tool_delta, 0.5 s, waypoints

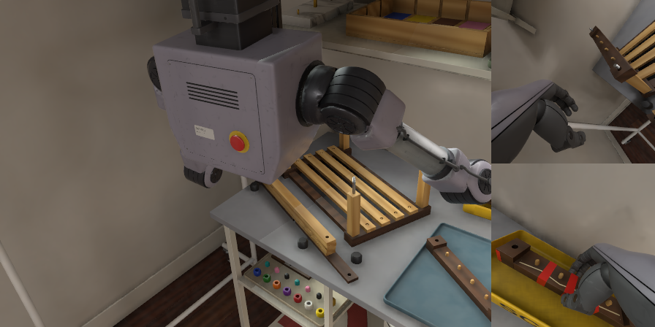R 724 885 1020, -14 98 14, 61 -3 79, 34, tips 15 22 124, 23 71 125, 5 71 125, -13 71 122, -33 71 109. L -79 651 1401, -26 93 27, -72 0 -69, 39, tips 15 -20 124, 23 -73 126, 5 -74 125, -13 -73 121, -34 -74 110. Base. Camera 924, -6 54 84, 99 11 0

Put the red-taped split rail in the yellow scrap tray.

R497498518500500500503t500499500i500502500m500501500r500501500l500501500 L500500500500500500501t500500500i500500500m500500500r500500500l500500500
